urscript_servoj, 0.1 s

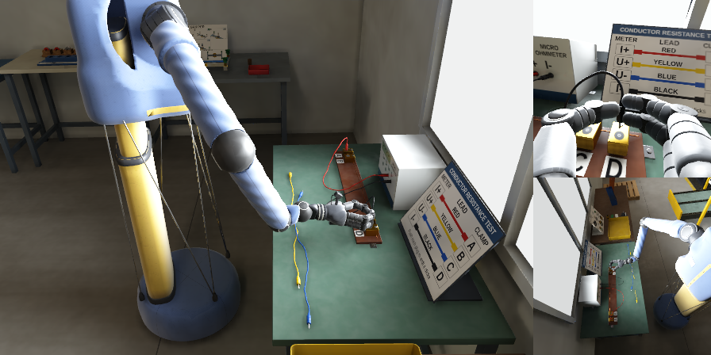R joints 35 66 -101 91 64 -23 159, 725 -597 100, 98 -12 -14, -12 -99 2, 3, tips 0 -15 160, 15 9 160, -15 12 161. Torso joints 925. Base. Camera 100 -1807 1066, 16 84 -52, 98 -21 -3
servoj([0.6103, 1.1480, -1.7645, 1.5939, 1.1096, -0.4065, 2.7751])
rq_move(250)
set_thumb([0.000, -0.015, 0.160])
set_index([0.015, 0.009, 0.160])
set_middle([-0.015, 0.012, 0.161])
set_torso([0.925])
set_base([0.000, 0.000, 0.0000])

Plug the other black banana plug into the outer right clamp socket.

servoj([0.6065, 1.1471, -1.7650, 1.5922, 1.1133, -0.4053, 2.7743])
rq_move(255)
set_thumb([0.000, -0.001, 0.151])
set_index([0.015, -0.001, 0.154])
set_middle([-0.015, -0.001, 0.154])
set_base([0.000, 0.000, -0.0004])
